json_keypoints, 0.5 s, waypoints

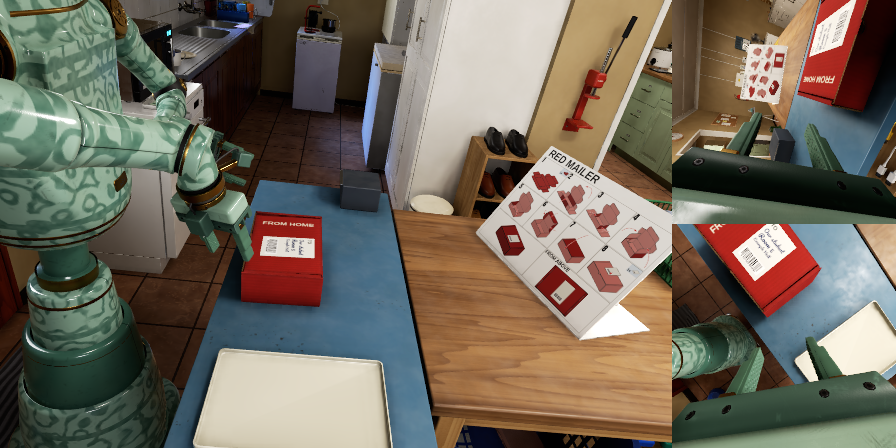R 406 -217 182, 25 26 -93, 90 -42 12, 60. L 376 147 166, 96 -16 -24, -24 -1 -97, 60. Base. Camera 522 -878 628, 8 86 -50, 99 -2 12
{"right": {"points": [376.0, -248.5, 293.6, 369.8, -200.7, 176.7, 441.3, -234.3, 186.3]}, "left": {"points": [260.9, 166.1, 194.4, 366.1, 146.5, 126.8, 385.6, 147.4, 204.6]}, "base": [0.0, 0.0, 0.000]}

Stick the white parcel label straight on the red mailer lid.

{"done": true}
